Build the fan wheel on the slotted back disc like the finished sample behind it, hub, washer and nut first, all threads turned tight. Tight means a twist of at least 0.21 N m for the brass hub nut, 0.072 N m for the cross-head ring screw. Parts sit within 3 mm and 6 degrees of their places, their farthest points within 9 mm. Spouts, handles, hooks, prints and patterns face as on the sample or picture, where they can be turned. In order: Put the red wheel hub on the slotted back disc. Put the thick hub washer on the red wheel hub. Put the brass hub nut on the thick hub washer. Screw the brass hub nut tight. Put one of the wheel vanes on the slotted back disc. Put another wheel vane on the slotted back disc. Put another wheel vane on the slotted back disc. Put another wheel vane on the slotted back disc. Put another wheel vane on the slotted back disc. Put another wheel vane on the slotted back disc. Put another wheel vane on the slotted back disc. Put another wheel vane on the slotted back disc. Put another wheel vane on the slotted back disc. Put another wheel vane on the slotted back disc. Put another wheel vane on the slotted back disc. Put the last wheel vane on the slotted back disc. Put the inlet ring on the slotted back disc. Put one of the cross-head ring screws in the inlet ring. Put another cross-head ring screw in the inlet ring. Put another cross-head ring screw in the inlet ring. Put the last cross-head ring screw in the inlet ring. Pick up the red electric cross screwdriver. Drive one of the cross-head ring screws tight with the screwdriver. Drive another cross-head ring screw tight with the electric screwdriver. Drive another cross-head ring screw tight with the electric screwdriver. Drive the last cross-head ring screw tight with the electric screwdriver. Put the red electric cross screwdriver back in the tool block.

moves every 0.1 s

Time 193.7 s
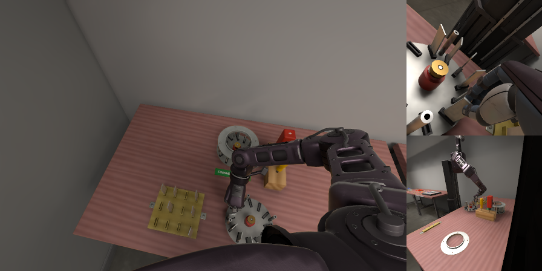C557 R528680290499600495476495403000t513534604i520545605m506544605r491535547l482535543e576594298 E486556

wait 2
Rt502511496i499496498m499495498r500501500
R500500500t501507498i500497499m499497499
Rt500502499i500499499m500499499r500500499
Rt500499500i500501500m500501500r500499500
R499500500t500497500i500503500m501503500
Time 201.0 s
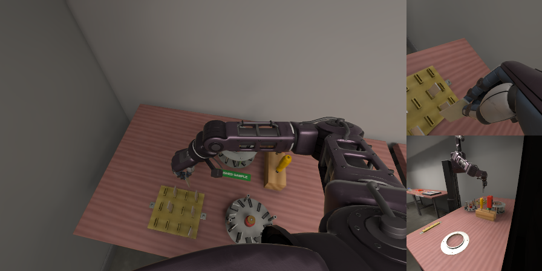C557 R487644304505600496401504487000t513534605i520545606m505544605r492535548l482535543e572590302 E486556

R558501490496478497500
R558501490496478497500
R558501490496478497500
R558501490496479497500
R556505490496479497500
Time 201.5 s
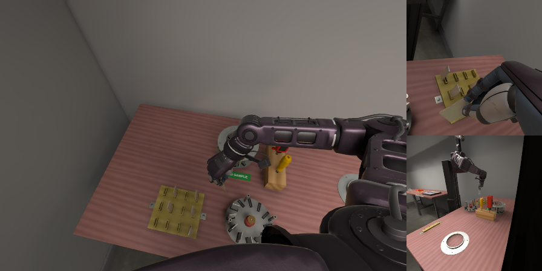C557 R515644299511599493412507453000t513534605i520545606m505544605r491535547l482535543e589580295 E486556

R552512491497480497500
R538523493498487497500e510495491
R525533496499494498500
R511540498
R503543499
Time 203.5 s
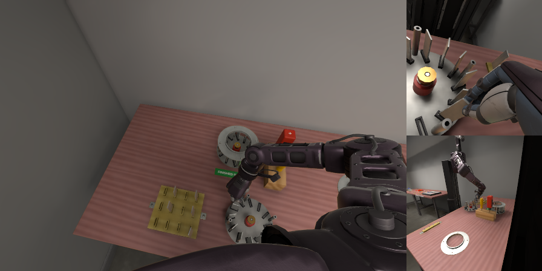C557 R532677296516599495426508433000t513534605i520545606m505544605r491535547l482535542e585591291 E486556

R499502499
R498502499
R498502500
R498501501499500500500
R499501501499500502500
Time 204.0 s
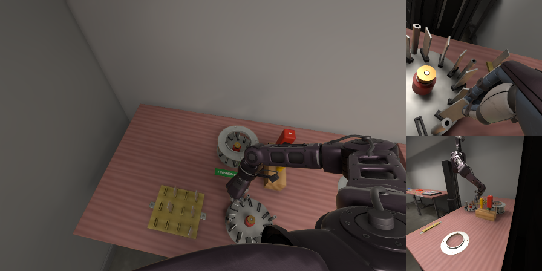C557 R532678296516599494426508433000t513534605i520545606m505544605r491535547l482535542e584592291 E486556

R502501501500501505500
R505501500501501508500
R507501499501501510500
R507502498501499510500
R507502498502498509500
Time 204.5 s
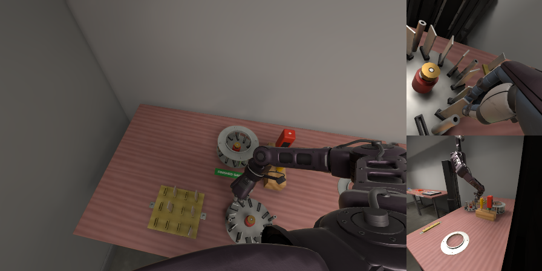C557 R534679296502600495426498433000t513534605i520545606m505544605r491535547l482535542e587592288 E486556

R506502498502497509500
R504502498502497507500
R502503498501496504500
R500502499500496501500
hold
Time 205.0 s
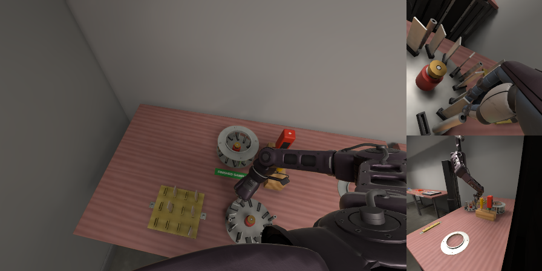C557 R535680296494600496430493429000t513534605i520545606m505544605r491535547l482535542e589592286 E486556

R499500500500502499500
hold
Rt500514494r500501500
hold
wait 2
R500500500t500512495i499493497m500494497
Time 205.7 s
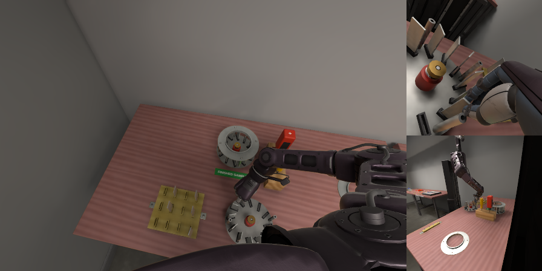C557 R535680296495600497428494431000t512534604i520545606m505544605r491536547l482535543e589592285 E486556

R500500501500501500500t500508497i499495498m500496498
Rt500503499i500498499m500499499
Rt500499500i500501500m500501500
Rt500497500i500503500m500503500
Rt500496500i499504500m500504500
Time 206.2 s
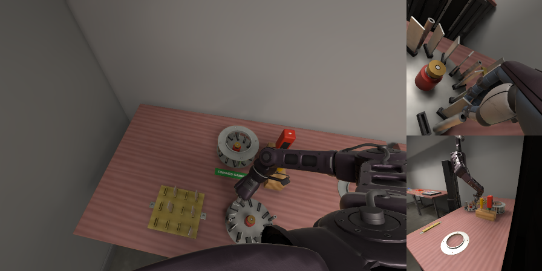C557 R536680296494600497428494431001t513533604i520547606m506546605r491536547l482535543e589592286 E486556

Rt500496500
Rt500495501m499502500
Rt500494501
hold
Rt500493501
R499500501t500493502
R498500501t500492502
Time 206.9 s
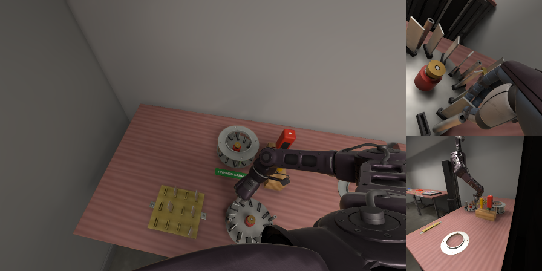C557 R535680296494600497428494431005t512531603i519550606m505549605r491536547l482535543e589592286 E486556

R498498501t500492502
R499491501
R500483501t501494501
R500478500
R499478499t501502500i500501500r500499501l500500501
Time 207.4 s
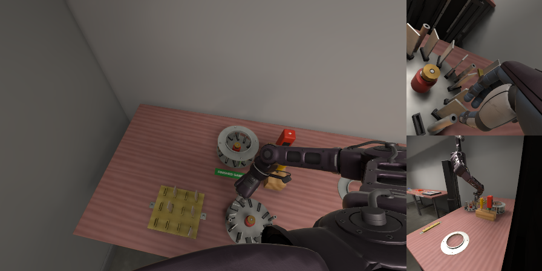C557 R535675296495600497428494431013t512523605i519550606m505549605r491536547l482535543e591589285 E486556

R498485498t500505499r500499504
Rt500505499m501501500r500499503l500499503
Ri501500500r500499505l501498505
R499500500r500499504
Rt500501500r500499504l500500502
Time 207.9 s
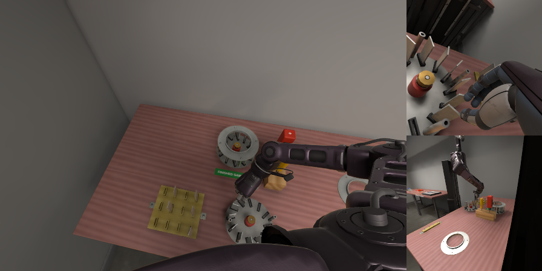C557 R535671296495600497428494431009t513528604i520550606m505550605r491534553l482533547e593587285 E486556

Rr500500502l500500501 B498502496
Rl500500501 B494506484
Rr500500501 B488513466
Rl500500501 B482520450
B478525438
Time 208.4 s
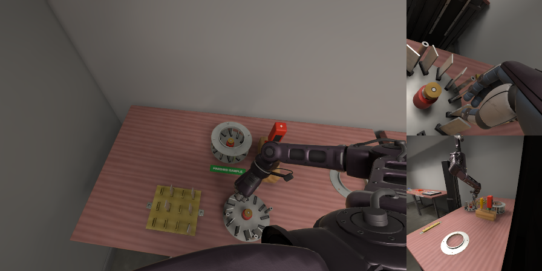C557 R534671295494600496428493431008t513529605i520550606m506550605r491534555l482533549e592587284 E486556

B476528432
Rl501500501 B476528431
B478525437
B482520449
B487514464
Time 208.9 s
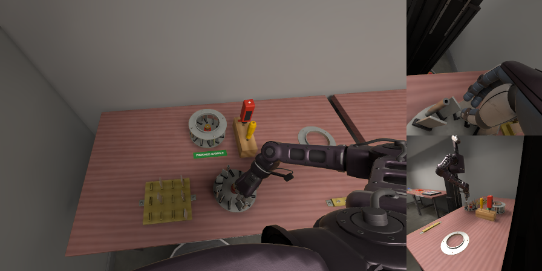C557 R535671297494600497428494431008t513529605i520550606m506550605r491534556l482533550e593587286 E486557

B493507482
hold
hold
hold
hold
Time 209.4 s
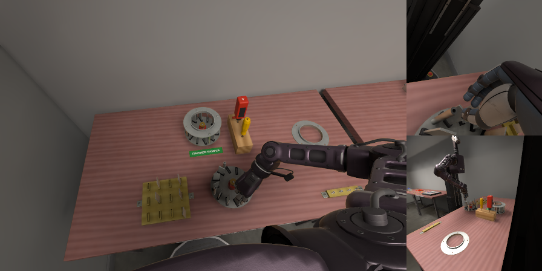C557 R535671296494600496428493431008t513529605i520550606m506550605r491534556l482533550e592587285 E486556

hold
hold
hold
hold
R492500500500502500500t500496500i500504500m500504500
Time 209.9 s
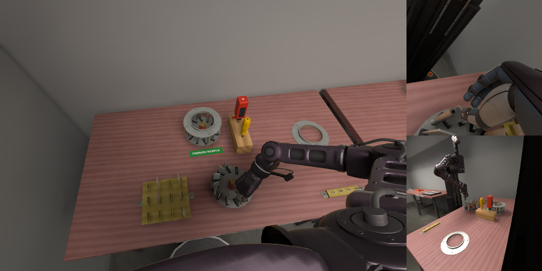C557 R535671296494600497428494431008t513529605i520550606m506550605r491534556l482533550e592587285 E486556

R481499500501504500500
R465499500501507500500
R452499501502510499500t500498500
R443499502502512499500
R440498502503513500500
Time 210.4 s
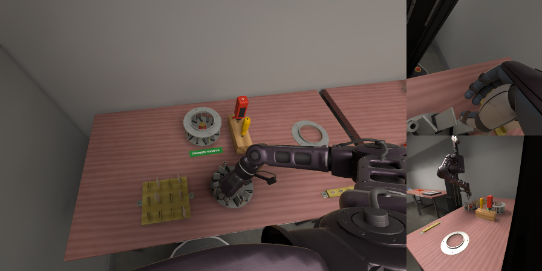C557 R518671297495600499420496441016t513525604i520554606m506554605r491534556l482533550e586592289 E486556

R439498502503514500500
R440498502503514500500e469517514
R438498502502514500500
R439499501502514500500
R439499501503514500500
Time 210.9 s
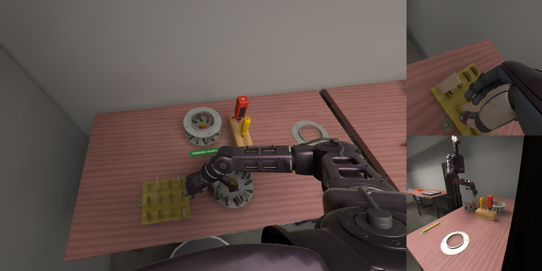C557 R490670299496600504408498460017t513525604i520554606m506554605r491534556l482533550e571601295 E486556

R439499501503514500500
R439498502503514500500
R441500502503513500500
R447507501502512500500
R456515501502509500500
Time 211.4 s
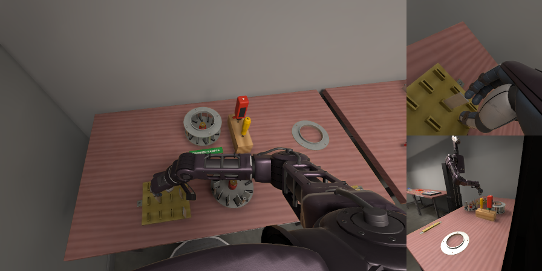C557 R462670300498600509402499481017t513525604i520554606m506554605r491534556l482533550e549612294 E486556

R472521500501506499500
R488520500
R497514499
hold
hold
